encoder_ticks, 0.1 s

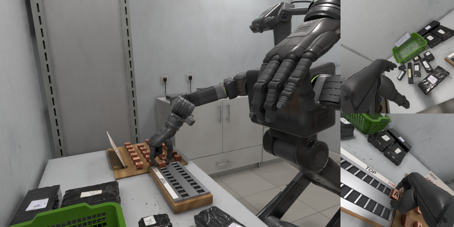R joints 80 31 -76 105 40 -86 71, 555 -86 55, 0 0 -100, 100 -3 0, 18, tips 15 24 124, 15 69 125, 7 45 63, -10 43 56, -22 41 51. L joints 120 71 -73 97 85 -92 26, 497 398 336, 0 0 -100, -100 0 0, 96, tips 15 12 123, 21 -106 124, 4 -106 125, -13 -107 122, -28 -104 102. Torso joints 183. Base. Camera 808 664 415, -36 -91 -21, -92 38 -5
2962,2404,1185,3245,2505,1070,2861,18,15,24,124,15,69,125,7,45,63,-10,43,56,-22,41,51,3416,2850,1215,3155,3014,998,2343,96,15,12,123,21,-106,124,4,-106,125,-13,-107,122,-28,-104,102,183,0,0,2048

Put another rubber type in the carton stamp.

2981,2408,1201,3256,2529,1048,2852,23,15,20,124,15,75,125,7,43,70,-10,41,62,-21,39,56,3416,2850,1215,3155,3014,998,2343,96,15,12,123,21,-106,124,4,-106,125,-13,-107,122,-28,-104,102,183,0,0,2048
